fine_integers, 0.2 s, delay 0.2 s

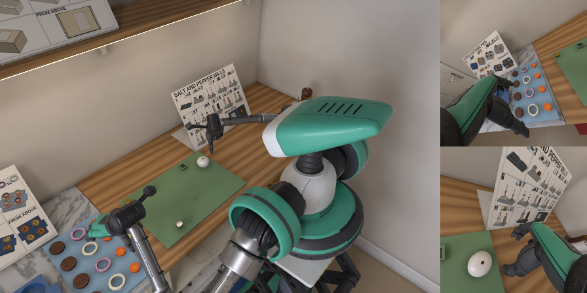R 564 -128 90, -1 0 -100, 70 -71 -1, 68, tips 15 5 125, 24 88 126, 6 88 125, -10 41 66, -21 39 60. L 342 480 239, 0 0 -100, -96 -26 0, 96, tips 15 12 123, 21 -106 124, 4 -106 125, -13 -107 122, -28 -104 102. Base. Camera -231 654 1037, 52 -55 -65, -73 -69 0
56438,-12812,8964,-29053,-11925,169,6805,1520,505,12462,2421,8803,12570,590,8817,12529,-997,4051,6601,-2146,3877,5978,34217,48016,23858,24972,-19037,37,9600,1507,1199,12309,2110,-10567,12423,398,-10621,12529,-1253,-10690,12154,-2813,-10438,10221,0,0,0

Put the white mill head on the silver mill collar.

56317,-6996,6596,-28522,-13174,104,6815,1526,513,12464,2419,8820,12570,587,8834,12531,-1000,4055,6602,-2122,3873,5985,34210,48006,23888,24970,-19037,48,9600,1503,1199,12309,2112,-10566,12424,395,-10620,12530,-1256,-10691,12154,-2815,-10437,10222,-1,7,0
